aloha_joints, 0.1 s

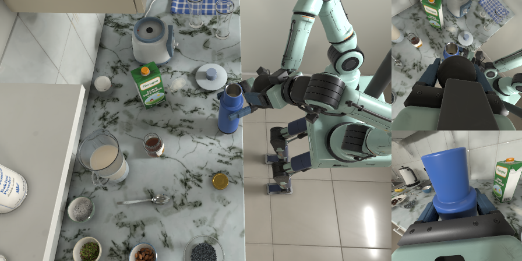R joints -6 21 39 131 22 -57 134, 400 95 186, 89 44 -9, 44 -90 0, 76. L joints -17 -12 3 83 2 75 -37, 316 136 364, 41 -49 -76, -77 -64 0, 76. Torso joints 292. Camera 459 589 1092, 4 -41 -91, -100 -4 -2
[-0.304, -0.214, 0.058, 1.445, 0.039, 1.315, -0.647, 0.81, -0.102, 0.368, 0.682, 2.293, 0.389, -0.995, 2.344, 0.81, 0.292]

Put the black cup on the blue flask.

[-0.316, -0.130, 0.101, 1.441, 0.008, 1.235, -0.593, 0.70, -0.084, 0.329, 0.688, 2.368, 0.394, -1.041, 2.378, 0.70, 0.292]
